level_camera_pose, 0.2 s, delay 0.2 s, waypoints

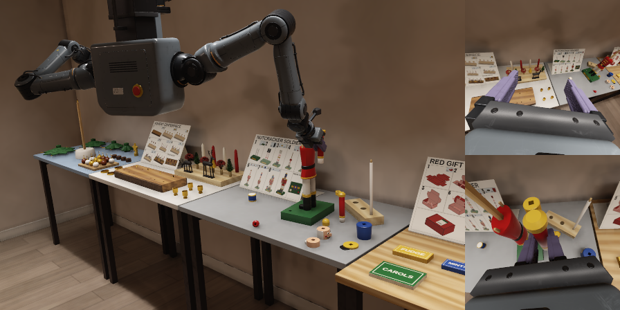R 315 419 1764, 47 65 60, 78 0 -62, 22. L -562 104 2334, 81 48 33, 37 0 -93, 94. Base. Camera 1532, -2 23 97, 100 7 0
R579605691547565560578500438022 L360526833581548533537500407094 B500500500

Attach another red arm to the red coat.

R568614697549564559577501436000
